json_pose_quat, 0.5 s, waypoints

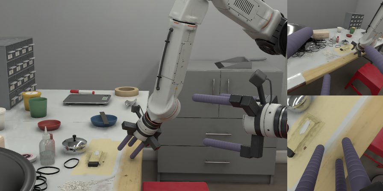R 556 -393 32, 26 -59 -77, -65 -69 31, 43. L 574 108 298, 42 -90 -7, -84 -42 34, 116. Camera 1077 820 544, -42 -88 -24, -90 43 0
{"right": {"position": [0.556, -0.393, 0.032], "rotation": [0.253, 0.890, -0.300, 0.229], "gripper": 0.043}, "left": {"position": [0.574, 0.108, 0.298], "rotation": [0.461, 0.675, -0.280, 0.503], "gripper": 0.116}}

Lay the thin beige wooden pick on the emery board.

{"right": {"position": [0.523, -0.423, 0.031], "rotation": [0.278, 0.852, -0.396, 0.199]}, "left": {"rotation": [0.461, 0.676, -0.280, 0.503]}}
